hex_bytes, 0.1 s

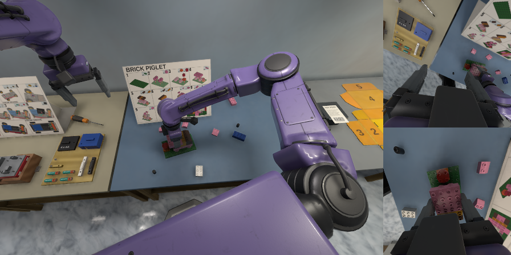R -77 611 331, 0 100 1, -31 -2 95, 62. L -330 352 348, 0 100 0, 92 0 38, 94. Base. Camera 694, 0 84 54, 100 0 0

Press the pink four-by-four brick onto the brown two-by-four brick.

80180079A800800800711800800800800800800000800800800
